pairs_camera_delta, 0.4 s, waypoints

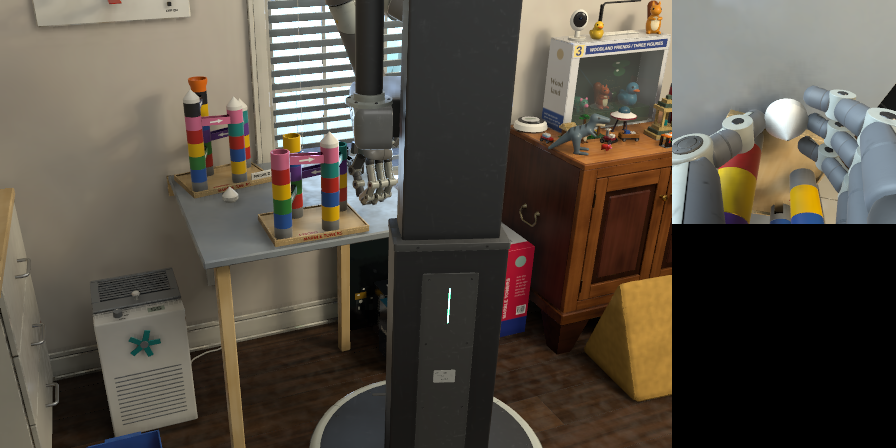R 87 -87 1942, -7 93 37, 58 34 -74, 41, tips 0 -31 175, 30 28 177, 0 34 179, -30 28 177. Base. Camera 1526, -1 -91 -42

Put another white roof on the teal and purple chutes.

position x=-1 y=-93 z=-45 rotation rx=-0.2 ry=-0.7 rz=-0.2 grip=-14 thumb thumb_x=+0 thumb_y=+0 thumb_z=+0 index index_x=+0 index_y=+2 index_z=+0 middle middle_x=+0 middle_y=-7 middle_z=-1 ring ring_x=+0 ring_y=+2 ring_z=+0 | base forward=+0 left=+0 turn_left=+0.0
